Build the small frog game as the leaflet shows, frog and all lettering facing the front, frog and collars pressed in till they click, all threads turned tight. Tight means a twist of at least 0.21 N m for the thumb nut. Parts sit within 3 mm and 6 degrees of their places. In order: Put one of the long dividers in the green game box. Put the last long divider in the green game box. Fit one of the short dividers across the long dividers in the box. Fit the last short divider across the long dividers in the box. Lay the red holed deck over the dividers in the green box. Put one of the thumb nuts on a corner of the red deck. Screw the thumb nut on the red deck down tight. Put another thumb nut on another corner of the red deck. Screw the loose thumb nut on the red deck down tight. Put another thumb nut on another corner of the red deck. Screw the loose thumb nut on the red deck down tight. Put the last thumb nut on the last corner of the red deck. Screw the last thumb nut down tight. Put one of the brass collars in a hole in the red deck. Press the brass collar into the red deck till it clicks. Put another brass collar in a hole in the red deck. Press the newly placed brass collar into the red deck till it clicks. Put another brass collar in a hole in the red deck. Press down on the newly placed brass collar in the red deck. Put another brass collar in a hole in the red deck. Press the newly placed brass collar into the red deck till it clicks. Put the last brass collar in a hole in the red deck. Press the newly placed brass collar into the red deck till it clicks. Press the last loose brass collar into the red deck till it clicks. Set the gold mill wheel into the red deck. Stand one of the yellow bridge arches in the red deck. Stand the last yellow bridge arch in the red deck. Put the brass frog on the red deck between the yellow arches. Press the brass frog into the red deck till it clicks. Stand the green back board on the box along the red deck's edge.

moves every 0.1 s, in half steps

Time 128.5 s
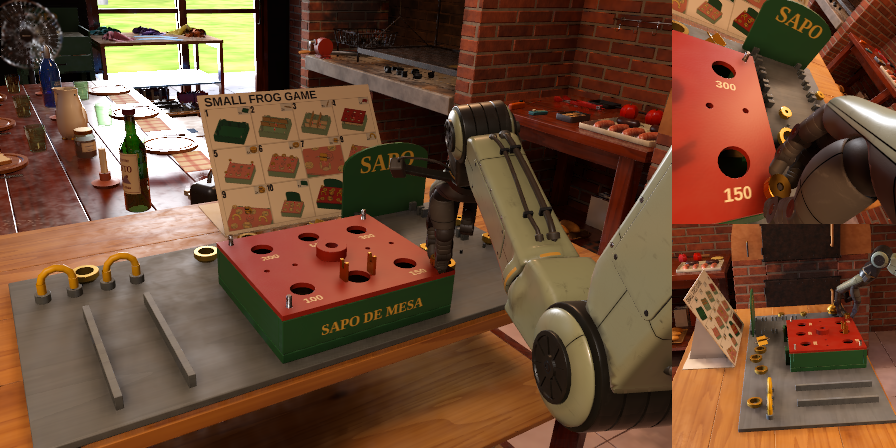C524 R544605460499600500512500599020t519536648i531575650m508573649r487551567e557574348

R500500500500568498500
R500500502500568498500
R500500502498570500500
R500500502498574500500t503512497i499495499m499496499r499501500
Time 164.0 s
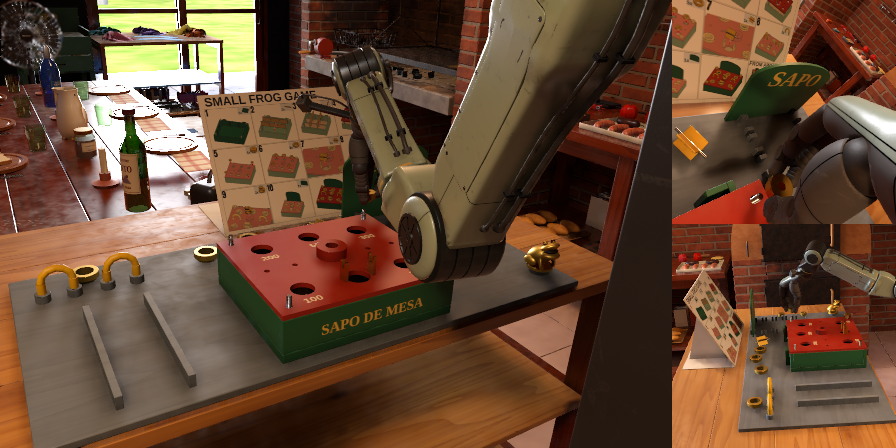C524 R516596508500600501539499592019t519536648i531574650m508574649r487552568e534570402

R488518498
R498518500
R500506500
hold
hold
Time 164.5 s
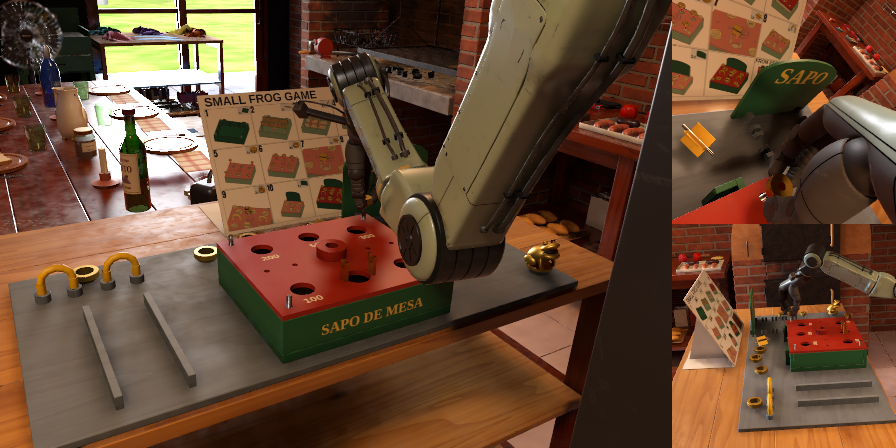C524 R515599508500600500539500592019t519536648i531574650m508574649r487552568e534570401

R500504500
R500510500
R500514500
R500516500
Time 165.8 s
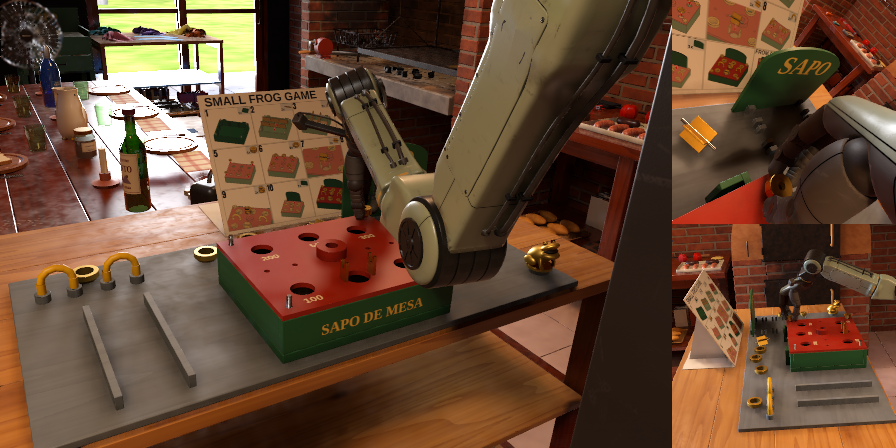C524 R516604508499600500547500588020t519536648i531574650m508575649r487552568e533570401

R498502500500572500500t502510498i499494498m500496499
R498500500500578500500t502511498
R500500500498580498500t502512497i499493498m499495498
R500500500498580498500
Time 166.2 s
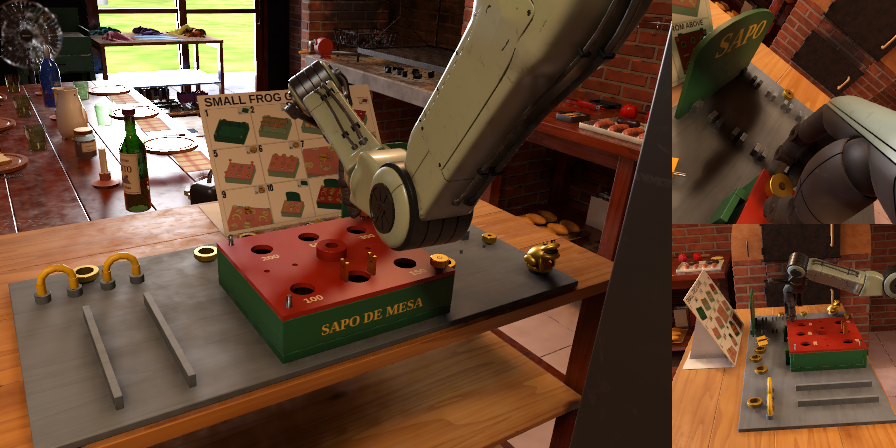C524 R515604508499600501588500547019t519536649i531574650m508575649r487552568e525563412

R500500500498578500500
R500500500498554500500
hold
R500498498500504500500
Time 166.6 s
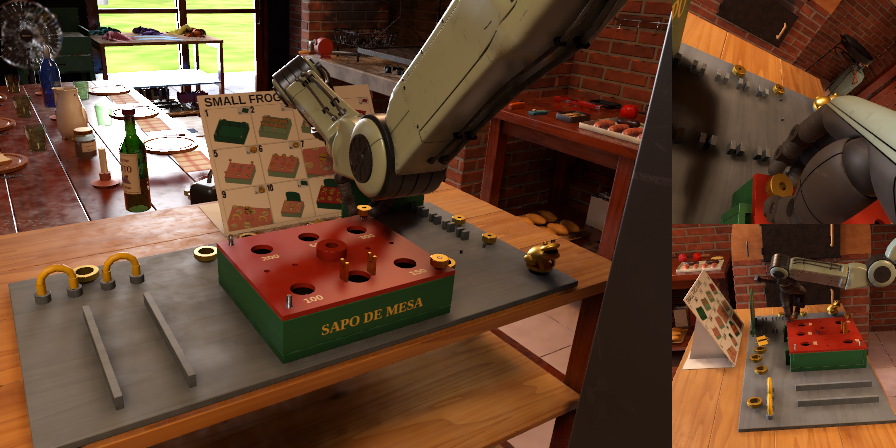C524 R515604508500600501600500510019t519536648i531574650m507574649r487552568e520553422

hold
Rt502511497i499494498m500496499
R500500500498498500500t501505499i499497499m500498500
R502500500498496500500t500499500i499500500m500501500
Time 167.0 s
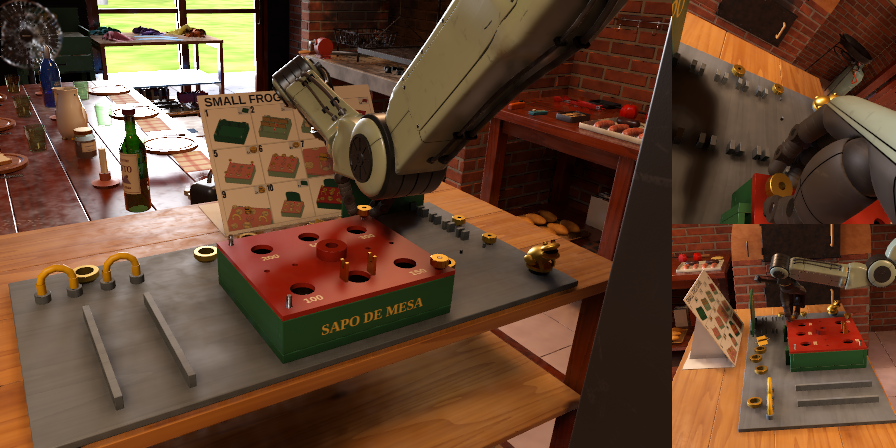C524 R515604508500600500600500510019t519536649i531575650m507574650r487552568e520553422

R502500500500474500500i500501500
R500502500500444500500
R500500498500428500500t500500499i500501500m500501500
R500500498502422500500t500498500i500502500m500502500
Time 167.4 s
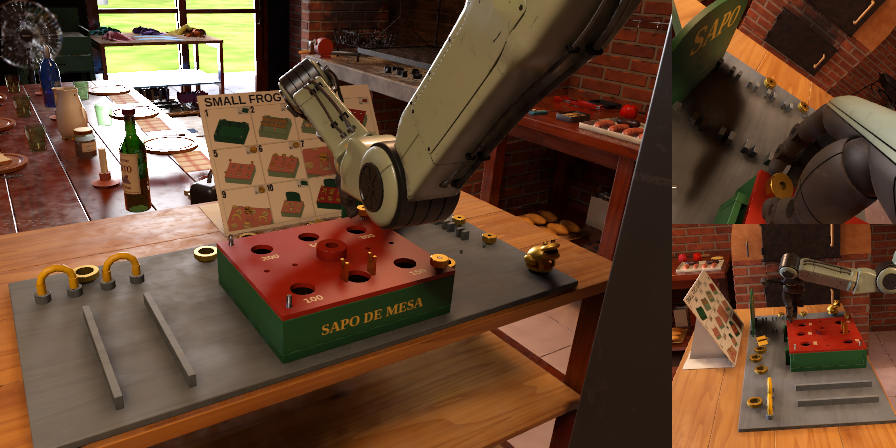C524 R515604508500600499590500544023t519534649i531576650m507576649r487552568e524561413

R500500500502420502500t500496500i500504500m500504500
R500500500502422500500m500503500
R502500500502426500500t500499500r500499502
R500500500500428500500i500501500m500501500r500498506
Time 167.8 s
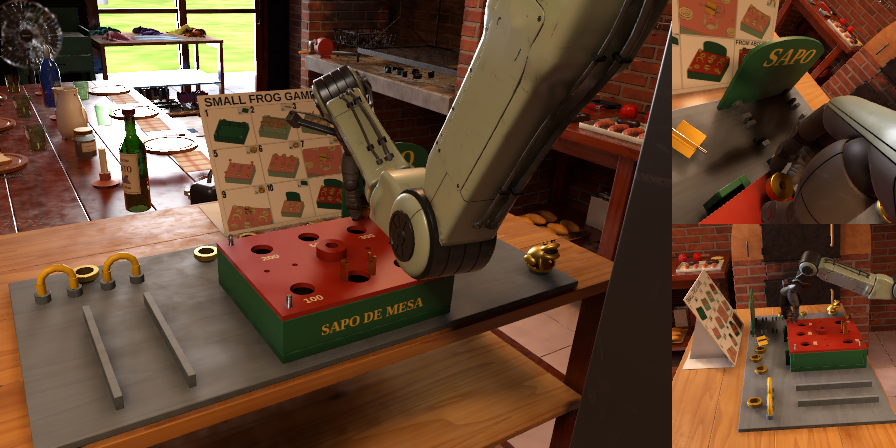C524 R515604508501600500550500587030t519531649i531580650m507579649r487552568e532570401

R500498500502430502500m501501500r500497508
R500498502502432502500r500498508
R502500500500434502500r500499505
R502500502500434502500r500500503
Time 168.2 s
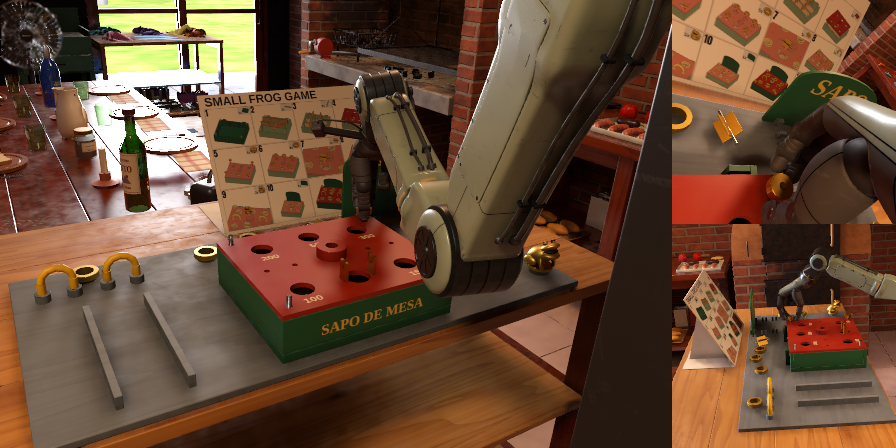C524 R515604508501600500499500600030t519531649i531581650m508580649r487549578e539573398

R500500502502434502500r500500502
R500498502502434502500
R500498500500434502500
R500500500500432502500
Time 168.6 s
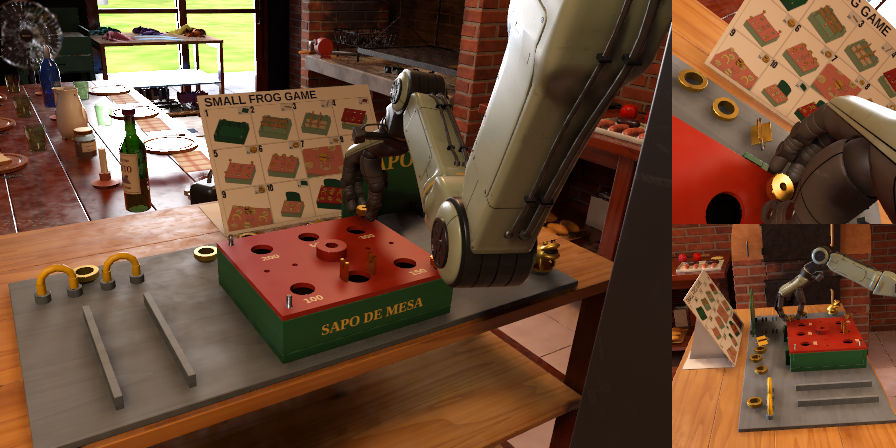C524 R515604508501600501451500587030t519531649i531581650m508580649r487549580e543571402

R502500500500430502500
R502498502498428502500m500501500
R500498502498424500500
R500498502500422500500
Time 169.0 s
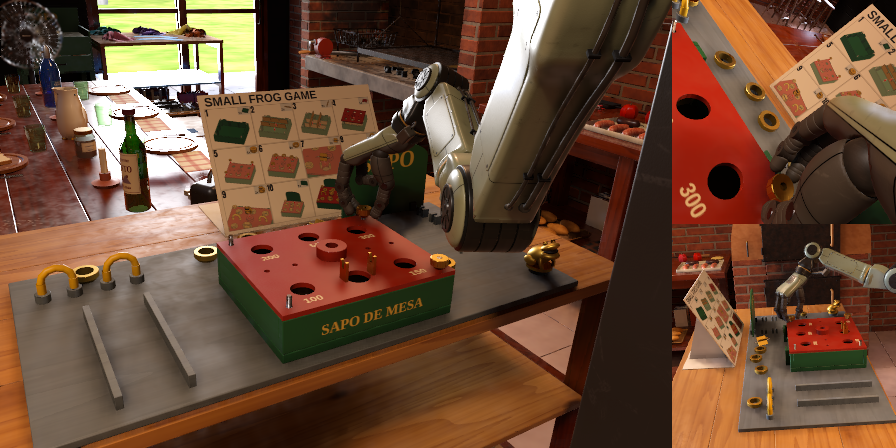C524 R516604508501600501416500554030t519531649i531581650m508581649r487549580e547565413

R500498502498424502500
R500498500498426502500
R500498500498428500500
R500498500498436500500
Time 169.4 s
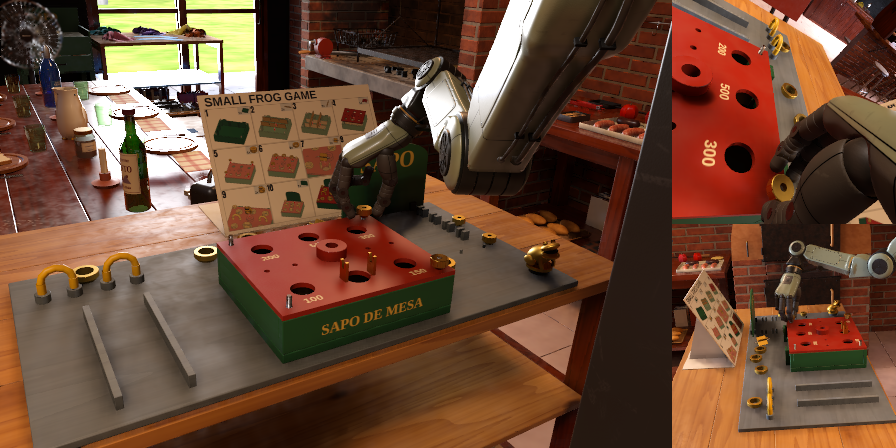C524 R515605508500600501400500492030t519531649i531581650m508581649r487549580e547552429

R500496500498444500500
R500498500500448500500
R500498502500454500500
R500498500498472500500
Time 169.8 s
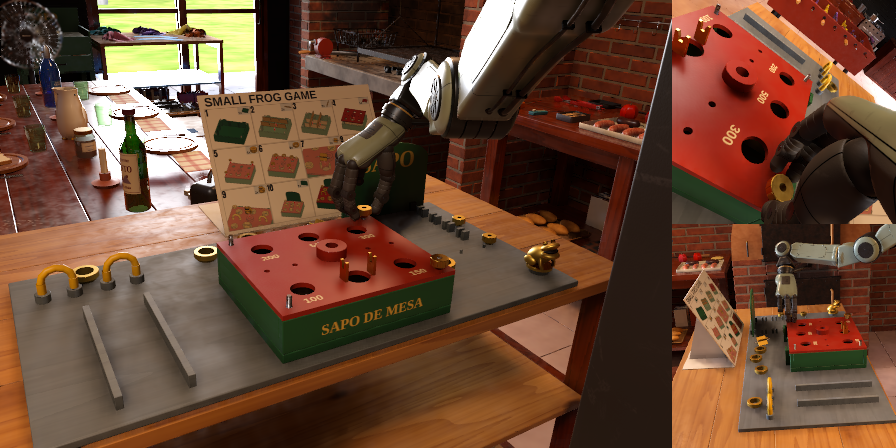C524 R515604508500600501412500453030t519531649i531581650m508581649r487549580e544538441

hold
hold
hold
R502498500500502500500t500503500i500495499m500497500
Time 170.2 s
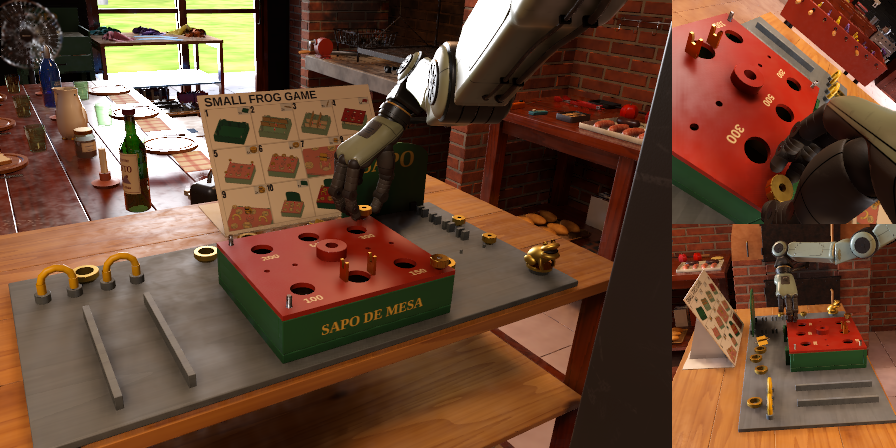C524 R515604508500600500414500449030t519531649i531581650m508581649r487549580e544535443

R502498502500504500500t500505500i500493499m500496500
R502498502500504500500m500496500
R500500500500504500500t500504500i499496500m500496500
R500500498502504500500t500499500i499501500m500496500
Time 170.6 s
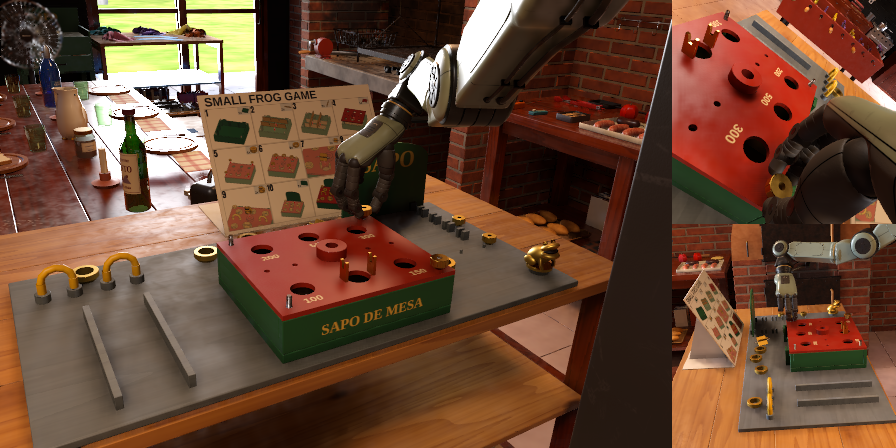C524 R516604508500600500412500452022t519535649i531575650m508577650r487549580e544536442

R500500500502508500500m500499500
R500500500500526500500t501505498i500498499r500500499
R500500500498546500500t501510498i500495499m500497499r500500496
R500500498500554500500t501510498i499494499m500496498
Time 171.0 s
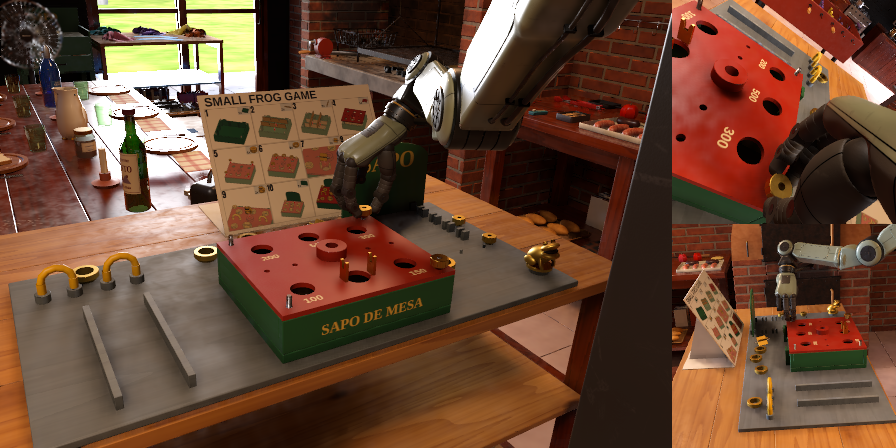C524 R516604508500600500405500470021t519536648i531575650m508576650r487549578e546544436

R500500498500558500500t501511498i499494499m500495498r500500496
R500500498500566500500t502512497i499493498m499494498r500500497
R500500500502572500500r500500497
R500502500502576500500r500501497
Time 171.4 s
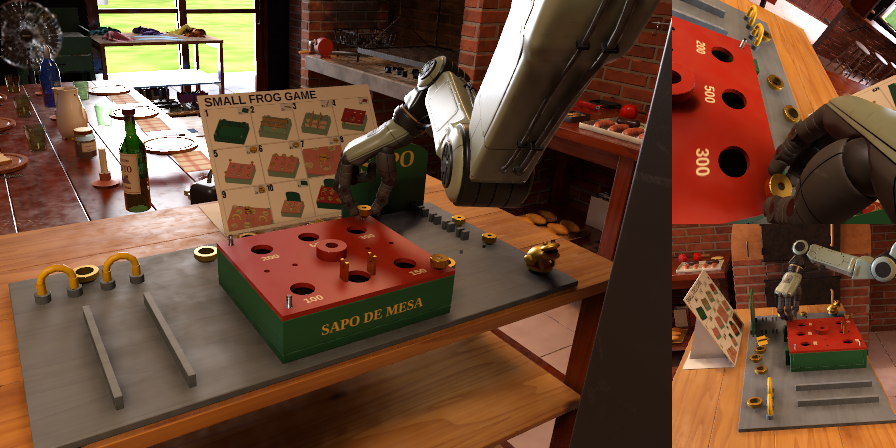C524 R516604508500600500401500512020t519536648i531575650m508575650r487549574e548558422

R500500500500578500500m500495498r500501497
R500500500500576500500
R500502500502574500500r500501497
R500500500502572500500
